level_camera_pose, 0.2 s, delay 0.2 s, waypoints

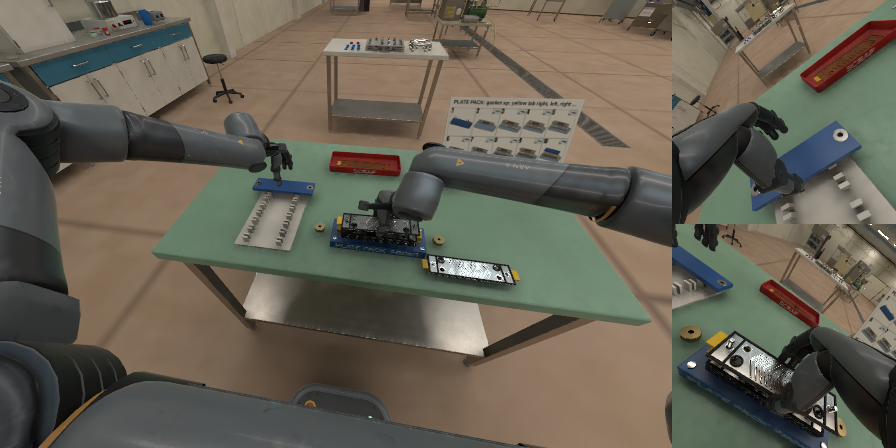R 120 459 408, -10 99 4, 11 -2 99, 53, tips 17 10 124, 26 79 125, 6 79 125, -15 79 121. L -175 450 615, 7 100 0, -16 1 -99, 71, tips 17 -3 123, 28 -90 125, 6 -91 125, -17 -90 121. Base. Camera 542, 0 75 66, 100 0 0
R530615352490599504511498599053t500500500i500500500m500500500r500500500 L456613404507600500484501401071t500500500i500500500m500500500r500500500 B500500500

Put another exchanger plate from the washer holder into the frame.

R530619352490599504512497599038t501520498i499489499m500494499r500498500 L456613404507600500484501401072i500501500m500502500
